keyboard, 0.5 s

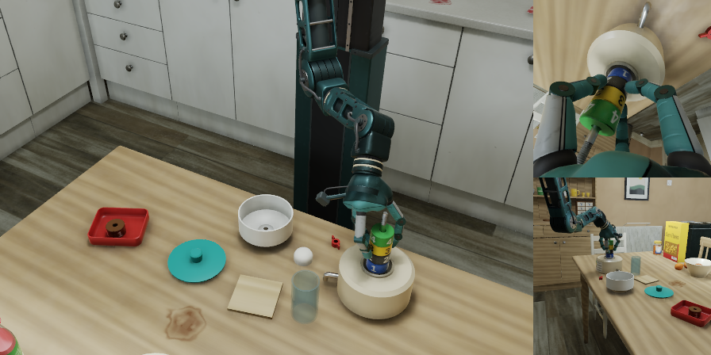R 212 874 861, 17 95 -28, 51 16 85, 40, tips 0 -34 153, 12 7 150, -31 18 153. Camera 1009, -1 63 78, 100 1 0

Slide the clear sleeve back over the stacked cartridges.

> r78 z37 thumb 0 -12 0 index 25 14 2 middle -9 6 0
